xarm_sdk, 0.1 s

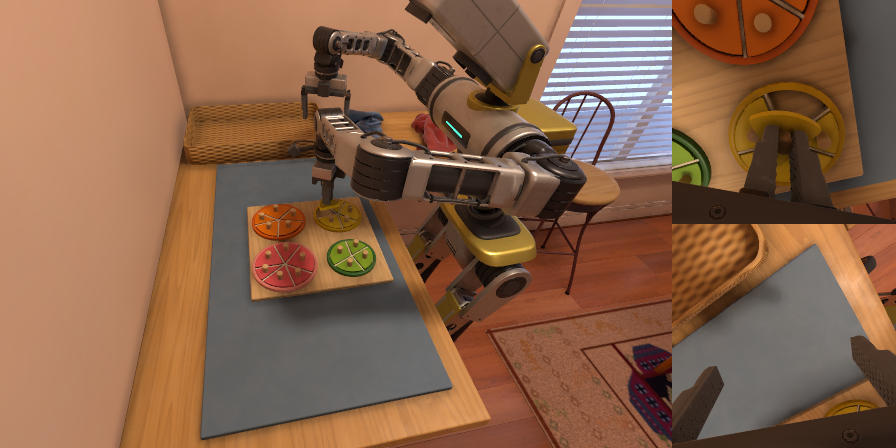R 318 -360 1026, 0 0 -100, -93 37 0, 110. L 363 -96 928, -1 0 -100, -49 -87 0, 12. Base. Camera 531 640 1497, -19 -73 -66, -97 22 4
right.set_servo_cartesian([318.0, -359.7, 1025.8, -179.8, 0.0, -111.8])
right.set_gripper_position(849)
left.set_servo_cartesian([362.5, -95.7, 928.1, 179.8, 0.2, -29.2])
left.set_gripper_position(90)
base.move(0.0, 0.0, 0.0)

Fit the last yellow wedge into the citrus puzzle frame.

right.set_servo_cartesian([317.9, -359.5, 1025.6, -179.9, 0.0, -111.8])
left.set_servo_cartesian([367.5, -108.5, 916.0, 180.1, -0.1, -34.0])
left.set_gripper_position(0)
base.move(-0.2, 0.0, 0.0)
